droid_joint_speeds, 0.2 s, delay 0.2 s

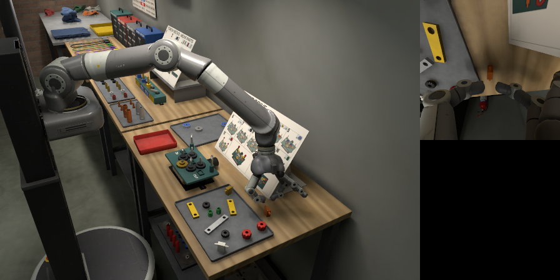R joints 30 71 -19 56 -11 54 -39, 601 -532 65, -6 -29 -96, 98 -22 1, 19, tips 0 -22 158, 30 124 157, 0 20 161, -30 125 157. Torso joints 868. Base. Camera -6 -1231 863, 40 75 -52, 89 -46 1

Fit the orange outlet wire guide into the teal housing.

[0.01, 0.05, 0.00, -0.04, 0.00, -0.01, 0.01, 0.87, 0.000, 0.000, 0.000, 0.000, 0.000, 0.000, 0.000, 0.000, 0.000, 0.000, 0.000, 0.000, -0.001, 0.000, 0.000, 0.00]
